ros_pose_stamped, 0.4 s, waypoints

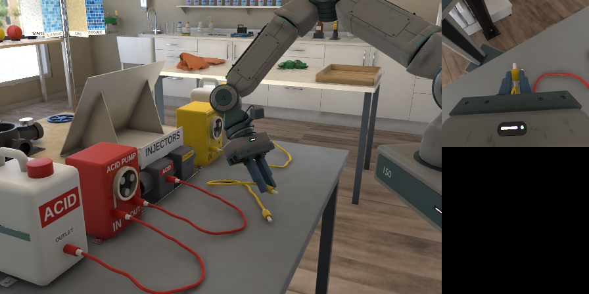R 434 -112 77, -33 57 -75, 86 50 0, 15. Base. Camera 661 727 472, -14 -93 -33, -99 14 0
pose: {position: {x: 0.4336, y: -0.1118, z: 0.0766}, orientation: {x: -0.466, y: -0.811, z: -0.176, w: 0.307}}
gripper: {position: 0.0152}
base: {forward: 0.0000, left: 0.0000, turn_left: 0.000}

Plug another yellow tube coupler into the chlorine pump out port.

pose: {position: {x: 0.4243, y: -0.1744, z: 0.0977}, orientation: {x: -0.642, y: -0.679, z: -0.244, w: 0.258}}
gripper: {position: 0.0003}
base: {forward: 0.0002, left: 0.0000, turn_left: 0.000}
